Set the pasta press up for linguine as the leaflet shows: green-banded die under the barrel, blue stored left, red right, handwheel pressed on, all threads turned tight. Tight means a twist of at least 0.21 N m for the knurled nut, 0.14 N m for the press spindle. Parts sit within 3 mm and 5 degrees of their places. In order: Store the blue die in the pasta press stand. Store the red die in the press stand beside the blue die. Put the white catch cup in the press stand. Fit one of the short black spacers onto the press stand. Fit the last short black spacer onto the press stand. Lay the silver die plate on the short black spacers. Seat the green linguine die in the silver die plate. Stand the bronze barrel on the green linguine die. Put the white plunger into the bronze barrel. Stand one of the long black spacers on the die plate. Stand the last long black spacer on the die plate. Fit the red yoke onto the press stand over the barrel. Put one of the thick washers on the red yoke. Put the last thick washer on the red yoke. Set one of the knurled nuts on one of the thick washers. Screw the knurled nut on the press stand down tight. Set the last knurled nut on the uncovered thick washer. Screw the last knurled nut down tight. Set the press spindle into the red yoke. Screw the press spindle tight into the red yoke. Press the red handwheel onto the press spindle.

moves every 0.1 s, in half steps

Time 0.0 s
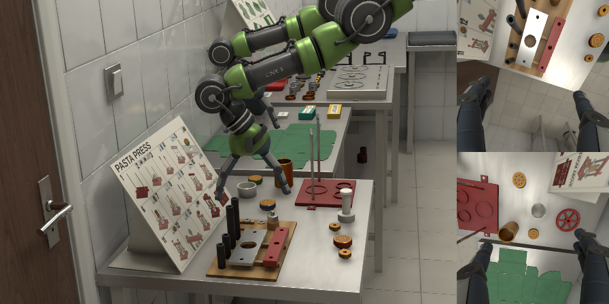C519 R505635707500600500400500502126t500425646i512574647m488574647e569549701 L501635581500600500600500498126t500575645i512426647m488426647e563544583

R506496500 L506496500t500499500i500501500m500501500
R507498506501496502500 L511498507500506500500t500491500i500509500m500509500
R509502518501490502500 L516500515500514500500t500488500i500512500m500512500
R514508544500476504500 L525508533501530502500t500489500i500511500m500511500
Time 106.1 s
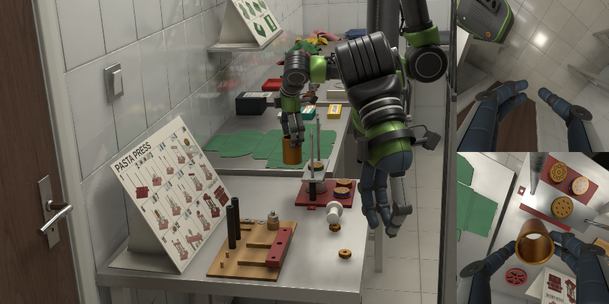C519 R535646705501600498528498404047t500469644i512533646m488534646e626590683 L547604467500600500524500403016t500517646i512484646m488484646e565591555

R577470437504500500500
R569492444
R556504455499504498500
R536506470
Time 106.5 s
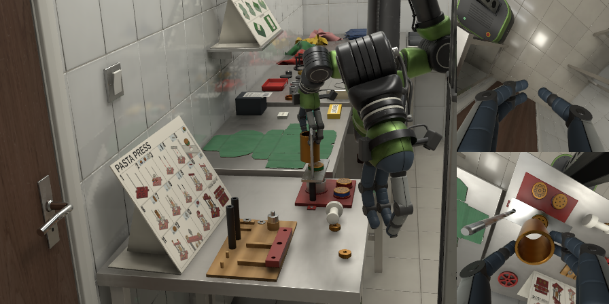C519 R547643695501600501528501404047t500469644i512533646m488534647e637586690 L547604467500600500524500403016t500517646i512484646m488484646e565591555

hold
R506500493
hold
hold
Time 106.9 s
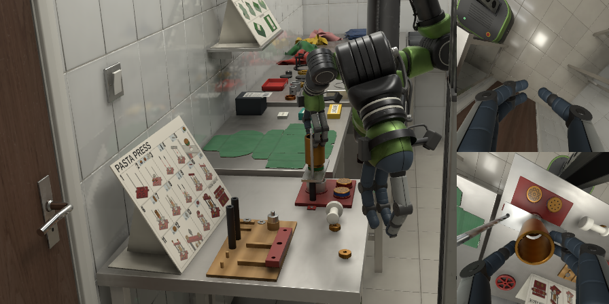C519 R549644693501600501527500404047t500469644i512533646m488534646e638586692 L547604467500600500524500403016t500517646i512484646m488484646e565591555

R503496501
hold
R503498503498500501500
R503502503496500500500
R503508503
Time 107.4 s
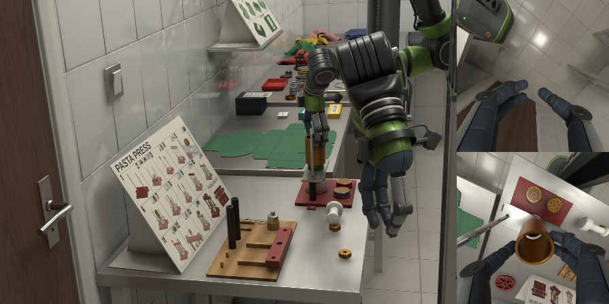C519 R549644693501600499527499404047t500469644i512533646m488534646e638586691 L547604467500600500524500403016t500517646i512484646m488484646e565591555

R503512501
R503514501
R503514501
R501516502
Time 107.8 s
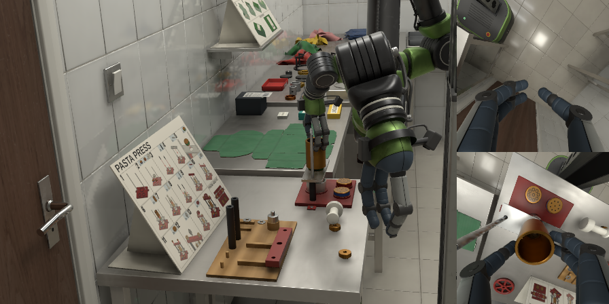C519 R550647693501600499526498404047t500469644i512533646m488534646e638586691 L547604467500600500524500403016t500517646i512484646m488484646e565591555

R500514500
R500508500
hold
hold
R503502501t500527491i500476494m500476494 L506504511504498499500t500504500i500495501m500495501
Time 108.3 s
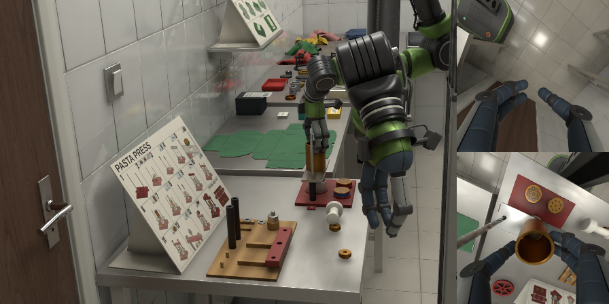C519 R550649693501600499527498404047t500469644i512533646m488534646e638586691 L547604467500600500524500403016t500517646i512484646m488484646e565591555

R501498502t500509498i500492499m500492499 L515512522507494497500t500513500i500487501m500487501
R501488502t500499500i500501500m500501500 L528526545518490496500t500513500i500487500m500487500
R501472502t500498500i500502500m500502500 L542538567525484493500
R501446502t500498500i500503500m500503500 L555550590533480490500
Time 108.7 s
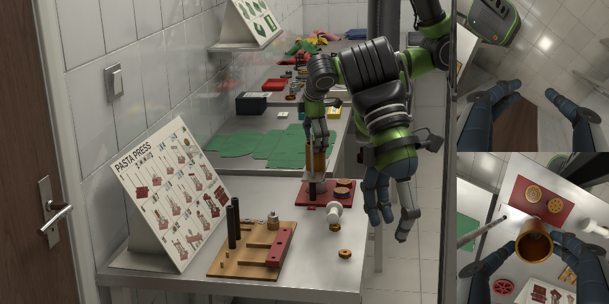C519 R549648693501600499526498404052t500466645i512535647m488535647e638586691 L551608473502600508529507405040t500529646i512472647m488472647e566591558

R501426504t500497500i500504500m500504500 L565560606538478488500i500498500m500498500
R503410514496502500500t500493501i500505500m500505500 L569564615543478488500
R502404527490504497500t500494501i500503500m500503500 L570568619544478488500
R500406547481506494500 L567568622546480487500
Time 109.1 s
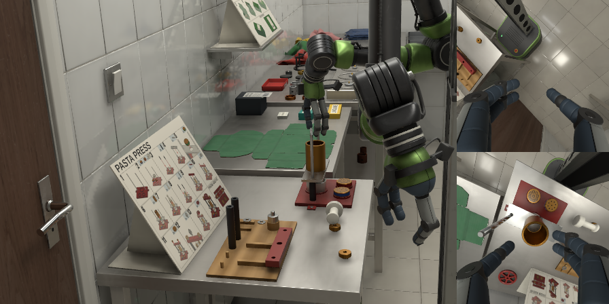C519 R550634695502600496526496403062t500461645i512540647m488540647e639586688 L562619492506595532542526413043t500531646i512471646m488471646e570593567

R499416566474506493500 L565570623546482487500
R503432588467508493500t500499500 L559570623544484486500
R509446603466512494500 L552570621543486484500
R527458616470516494500 L542574623540488483500
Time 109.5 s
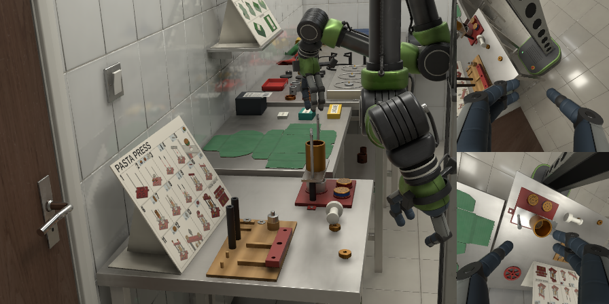C519 R550621707505598479520478405063t500459645i512540647m488540647e628589675 L573631513509583556553543427043t500531646i512471647m488471646e572594578

R548466621477522496500 L531578627538490481500
R575472621487528499500 L519582630535490480500
R597478617496532500500 L509584631533492479500
R612484612506534498500 L500586630530492478500
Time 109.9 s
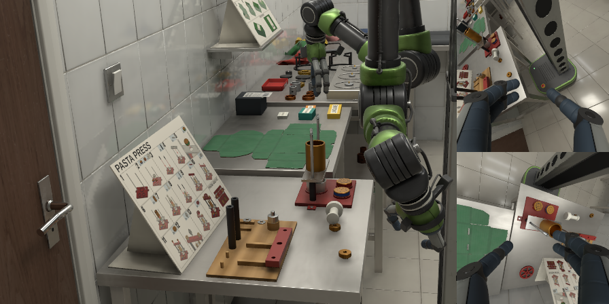C519 R560616728502594467506467406063t500459645i512540647m488540647e613592671 L576644535513567573563551441043t500531646i512471647m488471646e574593589

R620488604512536498500 L491586629528490479500
R622490602516538496500 L486584629528488479500
R623490599516540496500 L483582630526484479500
R622488602517542494500 L479580632527480481500
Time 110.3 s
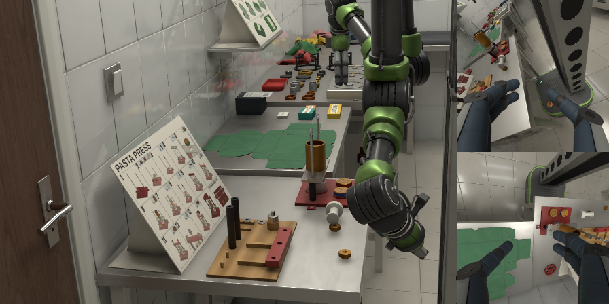C519 R579614746495596474485473405063t500459645i512540647m488540647e606593671 L574658558516552584573551455043t500531646i512471647m488471646e578592596

R620484602517544494500 L477578633528476483500
R618482603516546492500 L474572636528474483500
R616480604516546492500 L470566637526474484500
R616478604517546489500 L462554638524480485500
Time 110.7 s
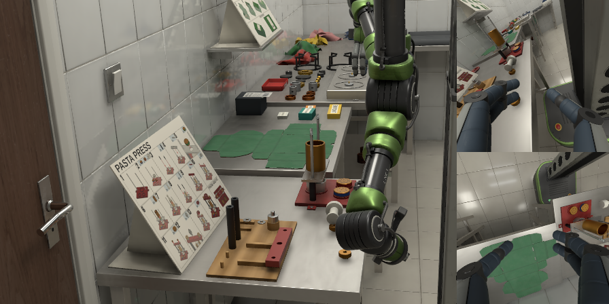C519 R599611763493598484461482410063t500459645i512540647m488540647e601594681 L570671581508536593583549474043t500531646i512471647m488471646e581592597

R615476602517544489500 L454540639522486483500
R609478596515538490500 L450524630517496483500
R601480586514534491500 L449512620513502484500
R596482579511530489500 L447504610511506485500
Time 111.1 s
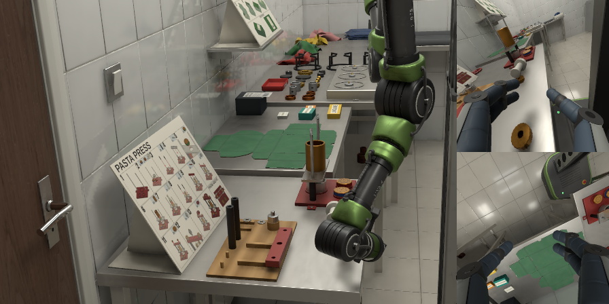C519 R618607780495600494440492420063t500459645i512540647m488540647e602593696 L562676604508525596589543482043t500531646i512471647m488471647e587592590

R591484573509526490500 L445498604511510483500
R584486565510522492500 L446492595509512484500
R565488548506516493500 L457490574507510489500
R544492533505510496500 L470492550504506494500
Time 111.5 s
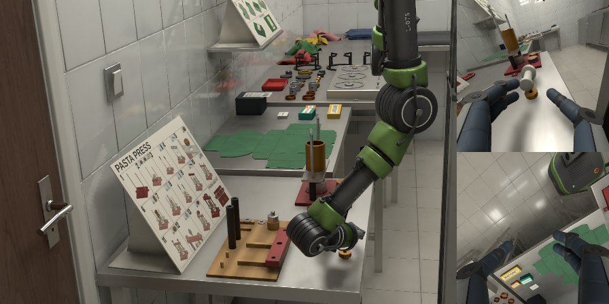C519 R632605792499600499430498429063t500459645i512540647m488540647e605591707 L554675620517519597591535477043t500531646i512471647m488471647e583593580

L481494524503502497500
hold
hold
hold
